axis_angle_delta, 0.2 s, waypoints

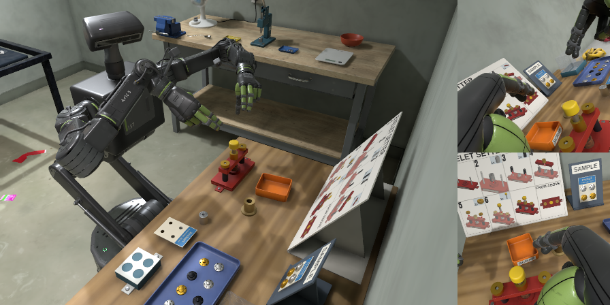R 434 -37 223, 29 62 -73, 89 -45 -3, 96, tips 15 -12 123, 23 106 124, 6 106 125, -10 40 66, -22 39 60. L 469 116 181, 22 -56 -80, -59 58 -57, 96, tips 15 12 123, 23 -106 124, 6 -106 125, -10 -40 66, -22 -39 60. Base. Camera 970 -806 761, -42 70 -59, 86 51 0

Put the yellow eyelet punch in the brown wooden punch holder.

right position: 0.4 -0.3 -0.4; rotation: -0.52 0.03 -0.86 2.6; thumb: 0.0 0.0 0.0; index: 0.0 0.0 0.0; middle: 0.0 0.0 0.0; ring: 0.0 0.0 0.1; little: 0.1 -0.1 0.1
left position: 0.0 0.0 0.0; rotation: 0.43 -0.90 0.06 0.1; thumb: 0.0 0.0 0.0; index: 0.0 0.0 0.0; ring: 0.0 0.0 0.0; little: 0.1 0.1 0.1
base: 0.0 0.0 0.0
